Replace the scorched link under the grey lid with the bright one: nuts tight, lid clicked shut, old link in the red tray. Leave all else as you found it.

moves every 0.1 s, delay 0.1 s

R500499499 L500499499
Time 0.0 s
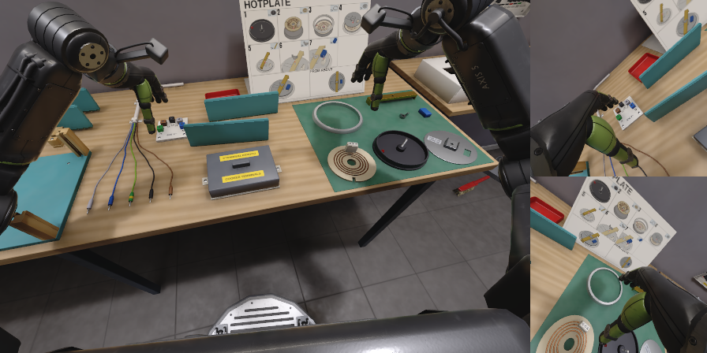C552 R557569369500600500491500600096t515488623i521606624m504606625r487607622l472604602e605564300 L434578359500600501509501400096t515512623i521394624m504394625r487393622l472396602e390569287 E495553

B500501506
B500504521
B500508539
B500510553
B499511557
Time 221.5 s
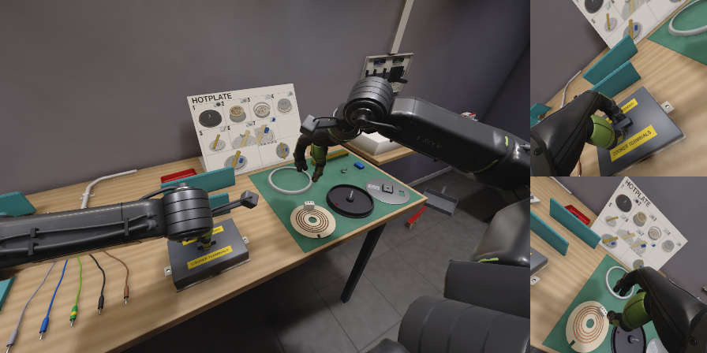C535 R526576362500600500455500589036t515522624i523572625m506572625r490540566l478540559e604550311 L464603330500600501542501409009t515465624i523441625m506442625r490457556l478459551e407544269 E468536

hold
L499498499t501486495i499507497m500507496
L499500499t500495499i500502499m500503499e503497501
Lt500501500i500499500m500499500
L499498498t500503500i500496500m500496500
L500490499t500505500i500495500m500495500
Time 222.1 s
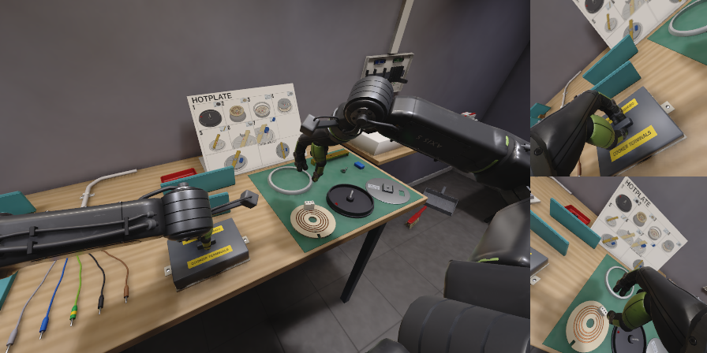C535 R526576362500600500455500589036t515522624i523572625m506572625r490540566l478540559e604550311 L464603330500600501542501409011t516467624i523440625m506441625r490457556l478459551e407543269 E468536

L499481498t500517500i500484500m500482500r500502504l500501502
L497475496t500519500i500482500m500481500l500502505
L494475493t500514500r500502507l500501504
L487475488500499500500r500500504
L478476482r500500502l501500502
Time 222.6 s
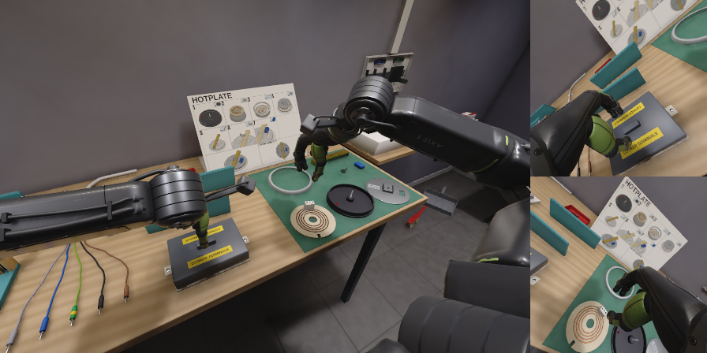C535 R526576362500600500455500589036t515522624i523572625m506572625r490540566l478540559e604550311 L462594329500600501542501409049t515485624i523422625m506421625r490459560l478460555e405538267 E468536

L469473475499499500500i501500500r500500502e474485474
L463469470499499500500l500500502e470483466
L463469469500499500500r500500502l500500502e471485463
L466473471500499500500r500500502
L473478477499499500500
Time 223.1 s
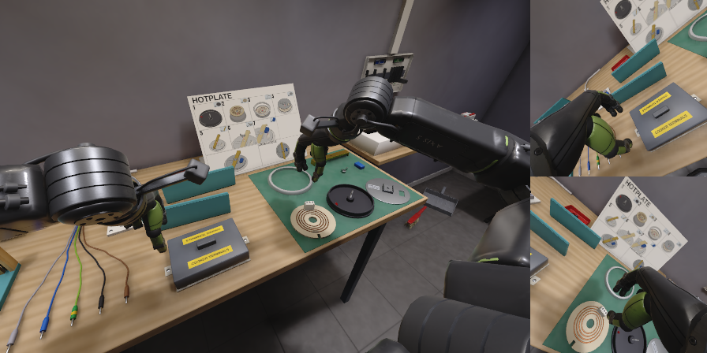C535 R526576362500600500455500589036t515522624i523572625m506572625r490540566l478540559e604550311 L446579316500600501544501410052t515486624i524420625m506419625r490459564l478460558e392531252 E468536

L481484484r500501501l501500501
L490491491r500501501
L496496496l500501501
hold
hold
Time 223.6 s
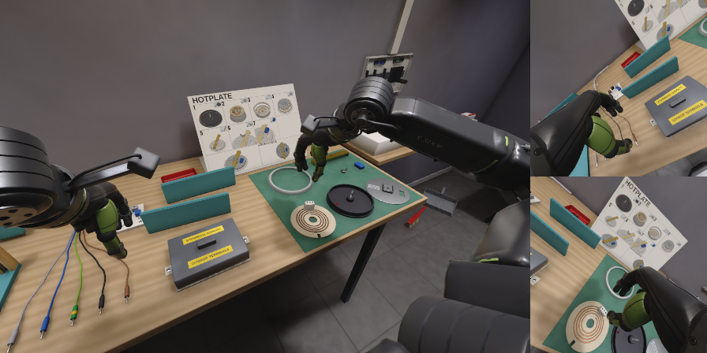C535 R526576362500600500455500589036t515522624i523572625m506572625r490540566l478540559e604550311 L438572309500600500544500410052t515486624i524420625m506419625r490460566l479461559e385529242 E468536

hold
hold
hold
hold
hold
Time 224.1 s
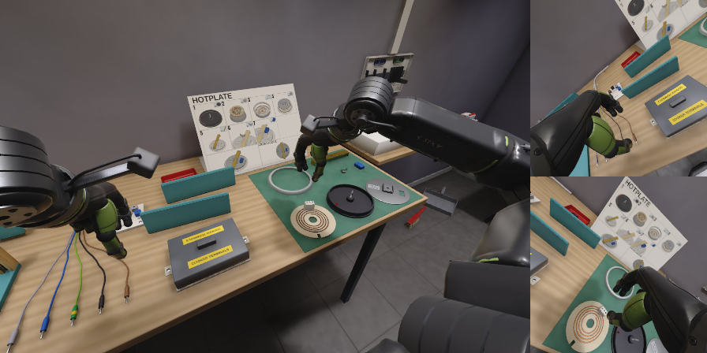C535 R526576362500600500455500589036t515522624i523572625m506572625r490540566l478540559e604550311 L438572309500600500544500410052t515486624i524420625m506419625r490460566l478461560e385529242 E468536

hold
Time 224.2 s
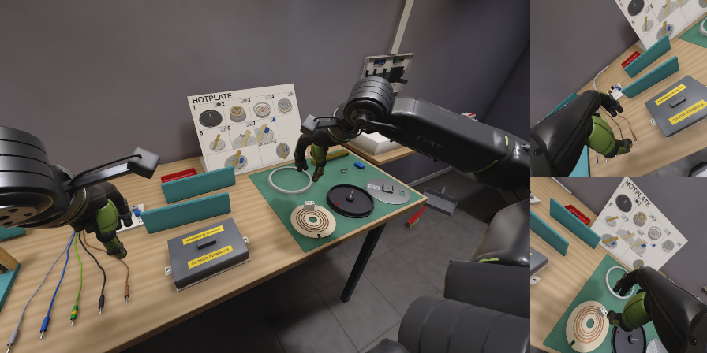C535 R526576362500600500455500589036t515522624i523572625m506572625r490540566l478540559e604550311 L438573309500600500544500410052t515486624i524420625m506419625r490460566l478461560e385529242 E468536

hold
hold
hold
hold
hold
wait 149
done
